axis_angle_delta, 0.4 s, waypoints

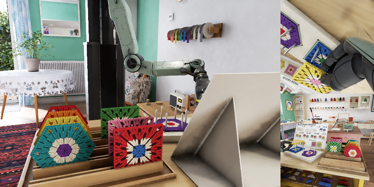R 596 203 106, 91 -41 0, 0 0 -100, 1, tips 19 46 148, 31 65 151, 8 67 149, -13 51 67. Camera 1164 -453 304, -85 48 -20, 49 87 2

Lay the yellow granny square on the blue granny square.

position: 0.1 -0.2 -0.8; rotation: 0.97 -0.07 -0.24 4.1; gripper: 0.0; thumb: 0.2 1.3 -0.4; index: -0.2 -0.7 -0.2; middle: 0.0 -0.4 -0.2; ring: 0.0 -0.1 0.0
